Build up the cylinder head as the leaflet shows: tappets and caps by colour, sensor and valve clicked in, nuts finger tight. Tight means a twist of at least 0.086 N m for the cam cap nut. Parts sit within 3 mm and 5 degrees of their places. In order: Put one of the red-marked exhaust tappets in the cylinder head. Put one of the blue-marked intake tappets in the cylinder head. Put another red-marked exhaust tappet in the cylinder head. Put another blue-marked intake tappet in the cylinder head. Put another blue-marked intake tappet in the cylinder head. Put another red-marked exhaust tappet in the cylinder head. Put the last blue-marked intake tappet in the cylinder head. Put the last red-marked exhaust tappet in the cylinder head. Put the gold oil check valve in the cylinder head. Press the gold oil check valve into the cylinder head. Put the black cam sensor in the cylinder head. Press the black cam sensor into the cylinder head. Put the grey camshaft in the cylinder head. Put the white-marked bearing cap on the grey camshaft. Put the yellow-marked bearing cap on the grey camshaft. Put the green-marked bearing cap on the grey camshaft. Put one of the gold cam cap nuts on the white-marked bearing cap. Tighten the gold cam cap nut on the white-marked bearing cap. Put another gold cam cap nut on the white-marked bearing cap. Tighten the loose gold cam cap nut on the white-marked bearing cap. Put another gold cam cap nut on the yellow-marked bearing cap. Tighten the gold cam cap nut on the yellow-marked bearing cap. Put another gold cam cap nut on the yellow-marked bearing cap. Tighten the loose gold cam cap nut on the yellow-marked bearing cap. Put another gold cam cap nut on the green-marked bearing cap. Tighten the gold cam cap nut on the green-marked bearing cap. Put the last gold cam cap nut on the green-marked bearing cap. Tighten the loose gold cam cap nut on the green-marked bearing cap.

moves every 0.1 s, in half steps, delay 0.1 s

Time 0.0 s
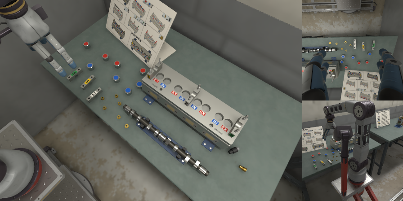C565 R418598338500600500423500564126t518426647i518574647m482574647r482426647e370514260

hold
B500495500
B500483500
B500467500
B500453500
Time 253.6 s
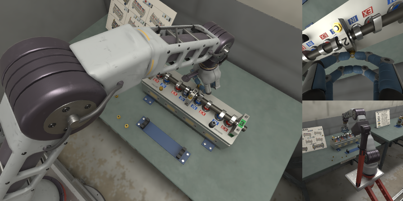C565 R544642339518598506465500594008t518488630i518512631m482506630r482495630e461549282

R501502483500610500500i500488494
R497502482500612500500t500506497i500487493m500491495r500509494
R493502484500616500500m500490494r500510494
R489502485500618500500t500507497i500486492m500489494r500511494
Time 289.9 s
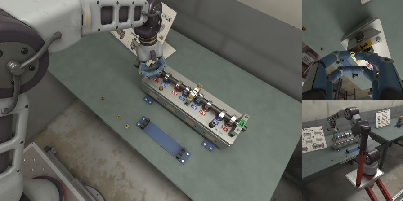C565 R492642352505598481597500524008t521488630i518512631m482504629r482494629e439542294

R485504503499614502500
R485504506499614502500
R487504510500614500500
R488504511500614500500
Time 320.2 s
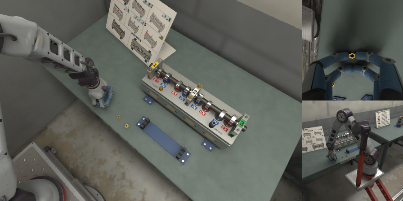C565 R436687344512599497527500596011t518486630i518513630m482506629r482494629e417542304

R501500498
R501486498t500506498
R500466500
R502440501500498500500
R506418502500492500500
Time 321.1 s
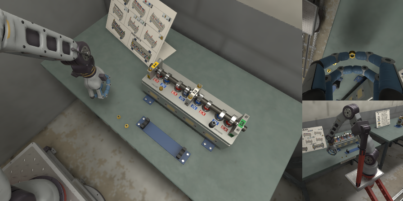C565 R440664345512599499514500599011t518486631i518513631m482506629r482494629e414530288

R571418531498420499500
R575430535498412499500
R581446537498406499500
R583454538500404500500
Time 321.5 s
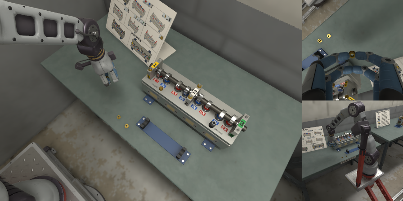C565 R453645352511599505459500591011t518486631i518513631m482506629r482494629e417526280

R583462538500404500500
R581468537500404500500
R584476537498402499500
R586480538501402498500
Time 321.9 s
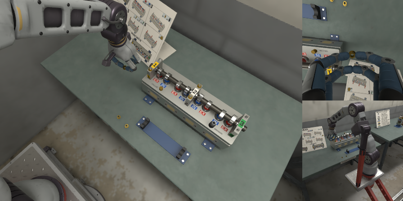C565 R470637360505599511410500544011t518486631i518513631m482506629r482494629e426529283

R584484539501402498500
R581488537501406498500
R571498533500416500500
R561504527500430500500
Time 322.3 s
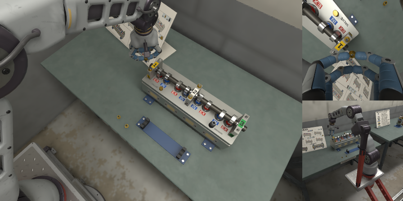C565 R488633368497599511403500475011t518486631i518513631m482506629r482494629e438538290

R543514520501450498500
R527522512501470498500
R510526506501484498500
R503528503
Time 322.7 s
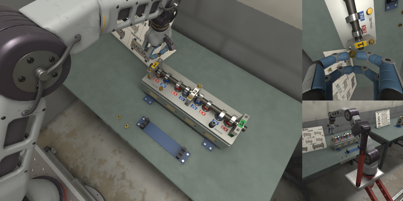C565 R497635373493599510420500440011t518486631i518513631m482506629r482494629e446547296

R500518500
hold
hold
hold
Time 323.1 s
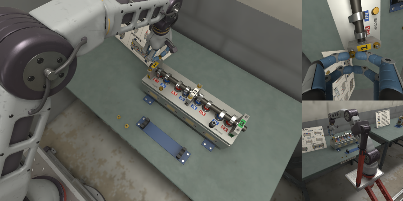C565 R498639373493599510422500438011t518486631i518513631m482506629r482494629e447549297

R500504500
R500508500
R500510500
R500508500
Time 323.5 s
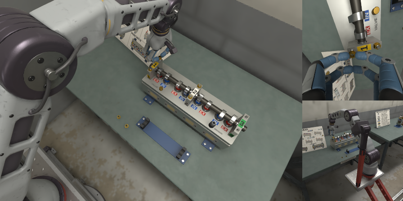C565 R498640373493599510421500438011t518486631i518513631m482506629r482494629e447549297

R500506500
R500506500
R500506500
R500508500
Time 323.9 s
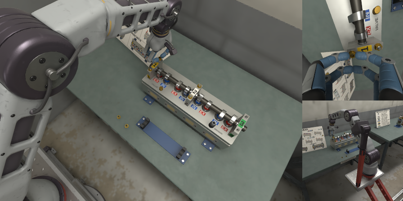C565 R498642373493599510421500438011t518486631i518513631m482506629r482494629e447549297

R500506500
R499506502
hold
hold
R506504502500548500500t500508495i500488494m500490495r500510495
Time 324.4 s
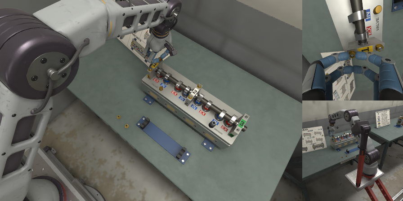C565 R498642373493599510421501438011t518486631i518513630m482506629r482494629e447550298

R513504506500594500500t500515489i500478486m500481486r500519486
R517504504502614501500t501522482i500469475m500472475r500528475
R517504501502616501500t501523481i500468473m500472473r500529473
R518504497500618500500t502524481i500466472m500470473r500530473
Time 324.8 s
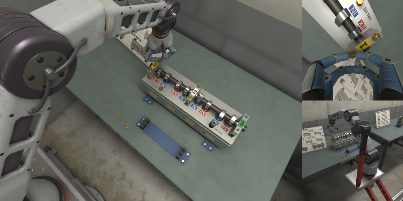C565 R500643374499599512401501486010t517487630i518513630m482505629r482495629e446549297

R516504493500618500500
R513504490502618501500t502523480
R513504487502618501500
R512504486500618500500
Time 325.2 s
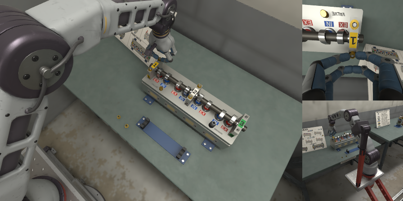C565 R504642373508599509424500565009t516488631i518513631m482505629r482495629e445548297

R508504484500616500500
R504504483500616500500
R500504482500618500500
R496504483500618500500i499465470
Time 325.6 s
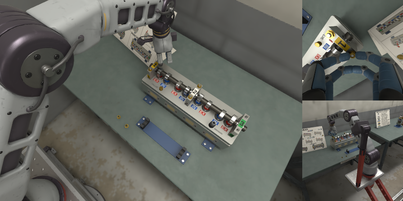C565 R506642369512599500498500600009t517488631i518514631m482505629r482495629e445549298

R493504484498618499500
R489504485498618499500
R487504487500616500500
R485504490500616500500i499465470
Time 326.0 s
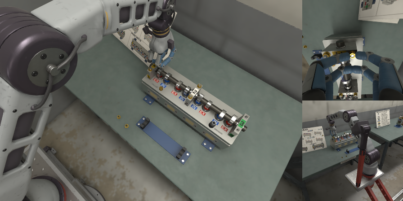C565 R504642366508599491574500567009t517488631i518514631m482505629r482495629e446551300

R482504493499618502500i499465470
R481504497499618502500i499465470
R483504501500618500500i498465470
R483504504500616500500i498465470
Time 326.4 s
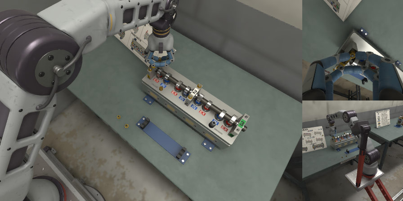C565 R501642365499599489599500489009t517488631i518514631m482505629r482495629e447552300

R484504507499616502500i498465470
R487504510500618503500i498465470
R490504512499618502500i498465470
R493504515499618502500i498465470
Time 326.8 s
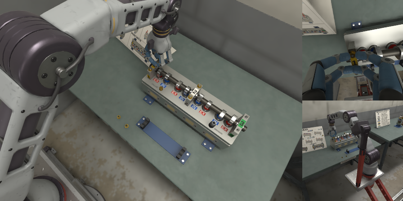C565 R497643367491599494558500419009t517488631i518513631m482505629r482495629e448553300

R497504516500616500500i498466470
R500504516502616501500i498465470
R503504515502610501500t502520485i498472479m500476480r500525480
R502504510500572500500t501507496i499489495m500490495r500510495
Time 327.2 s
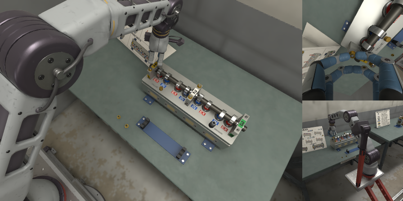C565 R497643370489599503478500402009t517488631i518513631m482505629r482495629e448551299

Rt499500500i500499500m500499500r500501500
Rt499500500i500501500m500501500r500499500
Rt499500499
Rt500499500i500502500m500500499r500500499
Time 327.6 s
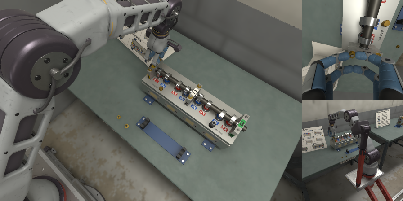C565 R497643372491599506449500414011t517486631i518513631m482506631r482493631e448551298

Rt500497499i500503500m500502499r500498499
Rt501494500i500506500m500507500r500493500
Rt501493499i500508499m500511500r500490500
Rt501496500m500510501r500490501
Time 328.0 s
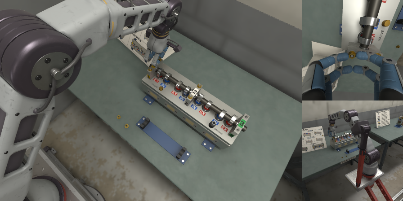C565 R497643372490599506449500414017t517483630i518517631m482509630r482491630e448551298

Rt501499500
Rt501501500i500501500
Ri500498500
Rt500501500i500497500m500501500
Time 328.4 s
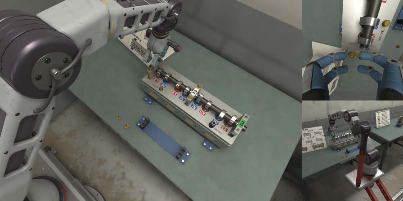C565 R497643372490599506449500414027t519480630i518523630m482519630r482481631e448551298

hold
hold
R498496493500452503500
R496490486500402503500
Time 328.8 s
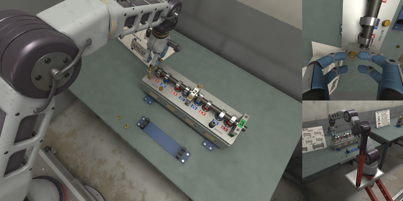C565 R497643372490599506452500412023t518480630i518520630m482519631r482481631e448551298

R497490482500382503500
R500492482499380502500
R504496483499380502500
R507496485499378502500
